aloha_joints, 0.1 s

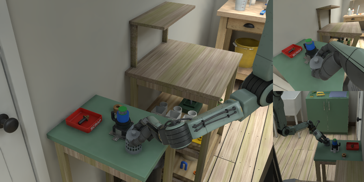R joints -40 -4 88 -54 -86 152, 506 94 61, 68 -2 -74, -2 -100 0, 52, tips 20 20 149, 31 91 150, 8 92 149, -13 49 74. Torso joints 826. Camera 328 860 772, 19 -82 -53, -97 -23 1
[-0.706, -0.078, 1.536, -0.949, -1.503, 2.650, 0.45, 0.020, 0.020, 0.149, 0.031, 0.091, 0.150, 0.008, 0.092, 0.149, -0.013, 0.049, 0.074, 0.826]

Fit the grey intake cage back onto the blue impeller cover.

[-0.706, -0.078, 1.540, -0.949, -1.504, 2.647, 0.33, 0.026, 0.074, 0.128, 0.028, 0.062, 0.142, 0.007, 0.064, 0.139, -0.013, 0.050, 0.071, 0.826]
